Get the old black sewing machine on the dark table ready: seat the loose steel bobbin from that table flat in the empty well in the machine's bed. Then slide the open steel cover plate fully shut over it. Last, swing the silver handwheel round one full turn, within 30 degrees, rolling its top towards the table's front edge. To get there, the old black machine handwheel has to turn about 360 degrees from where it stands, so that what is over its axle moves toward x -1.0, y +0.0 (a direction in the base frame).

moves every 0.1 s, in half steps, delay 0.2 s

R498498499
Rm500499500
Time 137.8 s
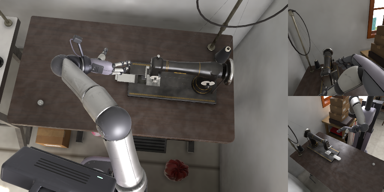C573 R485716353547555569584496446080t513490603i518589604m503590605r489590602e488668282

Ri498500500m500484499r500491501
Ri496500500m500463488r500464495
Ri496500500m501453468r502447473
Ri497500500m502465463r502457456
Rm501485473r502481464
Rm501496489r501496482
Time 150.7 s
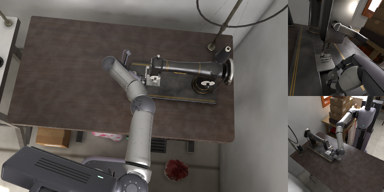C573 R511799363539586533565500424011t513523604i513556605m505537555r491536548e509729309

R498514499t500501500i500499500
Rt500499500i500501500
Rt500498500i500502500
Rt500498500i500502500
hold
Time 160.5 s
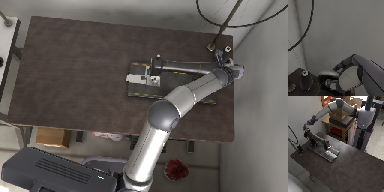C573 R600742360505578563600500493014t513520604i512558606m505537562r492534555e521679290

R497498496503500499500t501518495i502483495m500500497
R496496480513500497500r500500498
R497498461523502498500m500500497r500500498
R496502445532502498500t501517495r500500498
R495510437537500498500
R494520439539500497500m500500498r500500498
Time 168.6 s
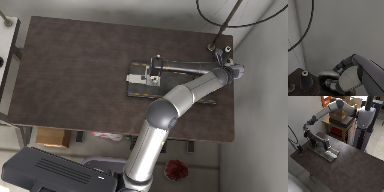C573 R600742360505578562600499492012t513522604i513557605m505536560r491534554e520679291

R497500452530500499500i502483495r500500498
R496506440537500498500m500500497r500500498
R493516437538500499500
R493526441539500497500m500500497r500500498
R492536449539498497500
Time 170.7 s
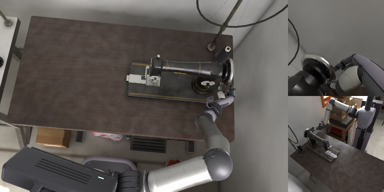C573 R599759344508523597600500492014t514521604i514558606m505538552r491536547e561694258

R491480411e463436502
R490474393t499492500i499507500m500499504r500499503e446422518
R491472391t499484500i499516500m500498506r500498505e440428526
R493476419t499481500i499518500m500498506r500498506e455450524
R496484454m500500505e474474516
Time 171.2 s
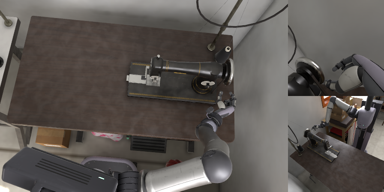C573 R597757329507523597600500493021t513517604i514563606m505537555r491535549e555682259

Rm500500504r500500503e489490508
Rr500500502
Rm500500502
hold
hold
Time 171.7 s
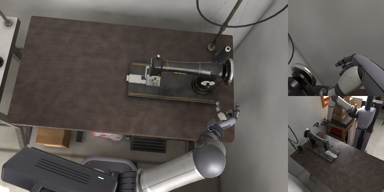C573 R597755321508523597600500492044t513500604i513578606m505536562r491534555e551679261

hold
hold
hold
hold
hold
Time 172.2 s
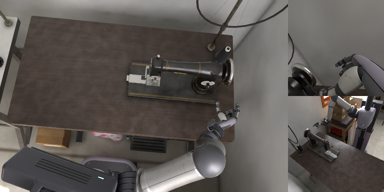C573 R597755321508523597600500492045t513500604i513578606m505536562r491534555e551679261

hold
hold
hold
hold
hold
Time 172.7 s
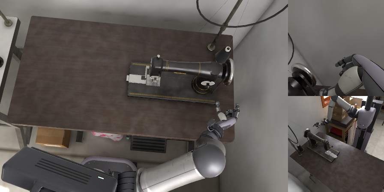C573 R597755321508523597600500492045t513500604i513578606m505536562r491534555e551679261

done
